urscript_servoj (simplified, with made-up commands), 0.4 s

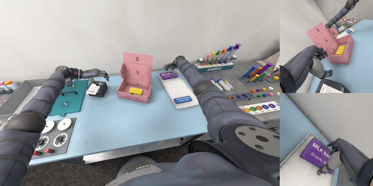R joints 59 38 -39 36 47 -49 -9, 709 -527 898, -2 -17 -98, 100 -8 0, 66, tips 15 -9 124, 15 102 125, 6 43 74, -10 40 66, -21 39 59. L joints 67 17 -51 41 115 -75 -77, 664 57 1003, -1 -46 -89, -8 89 -45, 53, tips 15 -13 124, 21 -81 125, 4 -81 125, -12 -81 121, -28 -83 109. Torso joints 746. Base. Head -19 50. Camera 123 -26 1454, 61 -21 -76, -33 -94 0
right: servoj([1.0303, 0.6634, -0.6784, 0.6241, 0.8239, -0.8545, -0.1561])
right: rq_move(79)
right: set_thumb([0.015, -0.009, 0.124])
right: set_index([0.015, 0.102, 0.125])
right: set_middle([0.006, 0.043, 0.074])
right: set_ring([-0.010, 0.040, 0.066])
right: set_little([-0.021, 0.039, 0.059])
left: servoj([1.1631, 0.2967, -0.8919, 0.7124, 1.9986, -1.3028, -1.3503])
left: rq_move(115)
left: set_thumb([0.015, -0.013, 0.124])
left: set_index([0.021, -0.081, 0.125])
left: set_middle([0.004, -0.081, 0.125])
left: set_ring([-0.012, -0.081, 0.121])
left: set_little([-0.028, -0.083, 0.109])
set_torso([0.746])
set_base([0.000, 0.000, 0.0000])
set_head([-0.3353, 0.8657])

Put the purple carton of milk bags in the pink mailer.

right: servoj([1.0087, 0.6669, -0.6745, 0.6333, 0.8249, -0.8406, -0.1541])
right: rq_move(78)
left: servoj([1.1635, 0.2962, -0.8920, 0.7111, 1.9985, -1.3031, -1.3506])
left: rq_move(116)
left: set_thumb([0.014, -0.014, 0.124])
set_base([0.000, 0.000, 0.0003])
set_head([-0.3331, 0.8661])
